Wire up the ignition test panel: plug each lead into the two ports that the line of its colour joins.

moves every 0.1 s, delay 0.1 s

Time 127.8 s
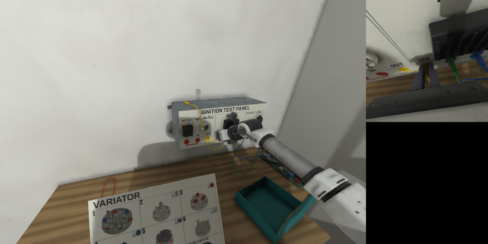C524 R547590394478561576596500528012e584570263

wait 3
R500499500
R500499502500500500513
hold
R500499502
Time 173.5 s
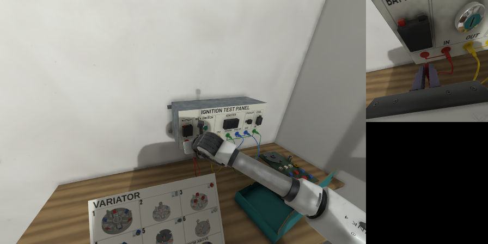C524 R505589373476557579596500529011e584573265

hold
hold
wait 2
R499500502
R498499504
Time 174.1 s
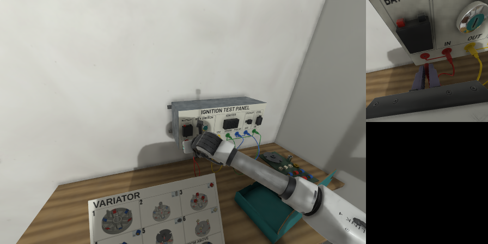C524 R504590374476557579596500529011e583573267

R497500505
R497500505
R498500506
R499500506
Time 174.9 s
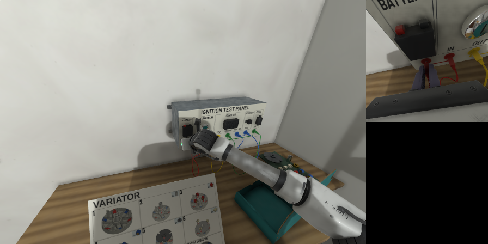C524 R502590378476557578596500529011e582572272

R499499502
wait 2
R498499506
R497499508
R497499510
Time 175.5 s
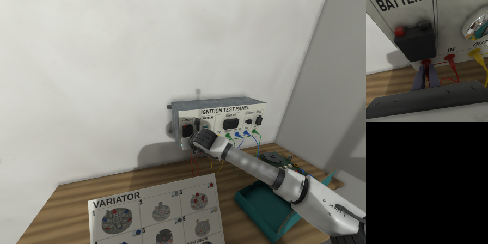C524 R502590379476558578596500529011e581572272

R496499511
R496499512
R496499511
hold
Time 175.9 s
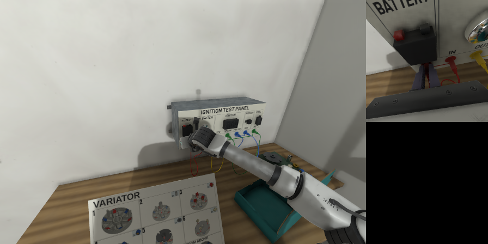C524 R502590381477559578596500529011e580572275

hold
R498499506
R499499502
R500499499
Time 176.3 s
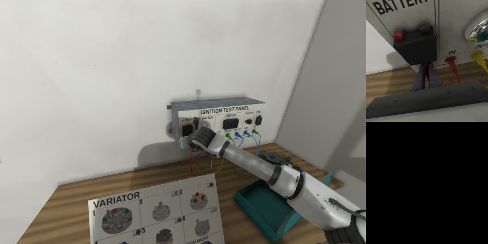C524 R502590380477558578596500529011e581572274

R500499497
R500499497
hold
hold
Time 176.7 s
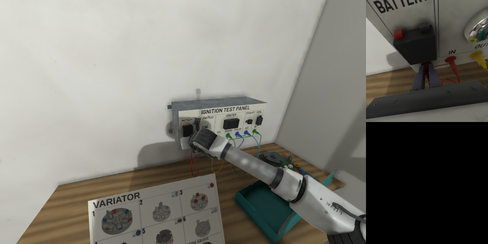C524 R502590380476557579596500529011e581573273

hold
hold
R500499499
R499499501500500500514
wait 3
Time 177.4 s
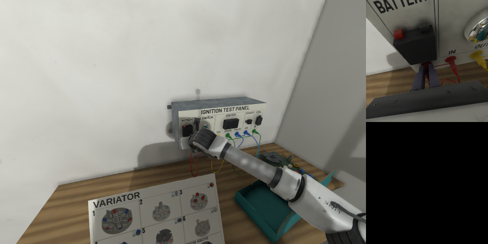C524 R502590380476557579596500529011e581573274

hold
hold
hold
R502497495
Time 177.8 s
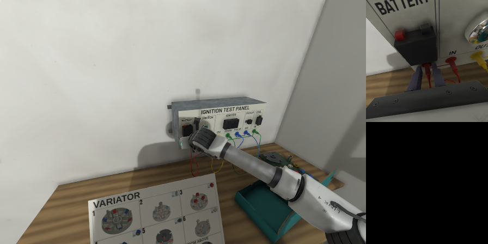C524 R502589381476557579596500529025e581573274

R504494490
R509489483
R515485478501500500500
R523482478
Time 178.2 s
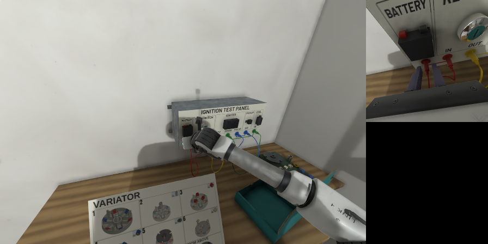C524 R505585374476556579596499529025e583572267

R530481482501500501500e508502466
R536480487502500501500e507504466
R540480491503499501500
R541480493
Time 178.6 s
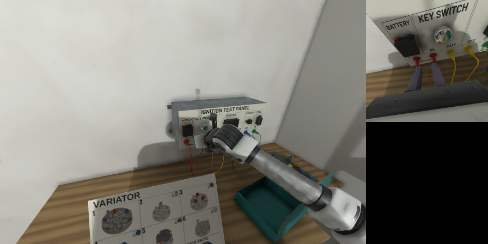C524 R519577368476554581596500529025e586574253

R539482493502500501500
R530486495
R520491497
R509496499
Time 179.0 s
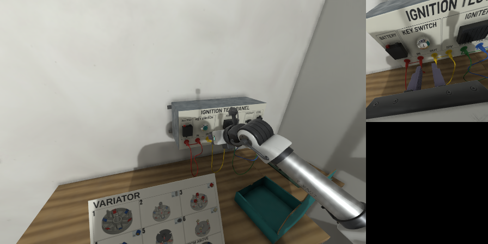C524 R532571367475552582596500529025e587577246

R503499500501500500500
hold
R500500500
hold
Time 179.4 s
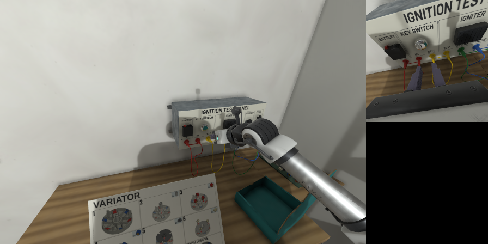C524 R533571366475551582596500529025e587578246

hold
hold
hold
hold
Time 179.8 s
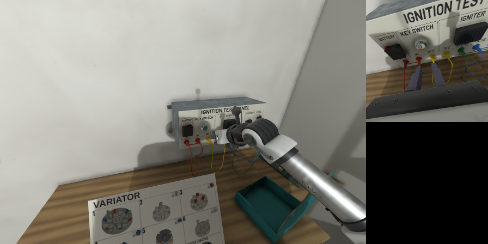C524 R533571366475551582596500529025e587578246

hold
hold
hold
hold
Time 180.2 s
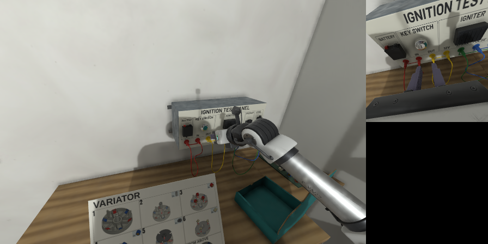C524 R533571366475551582596500529025e587578246

done
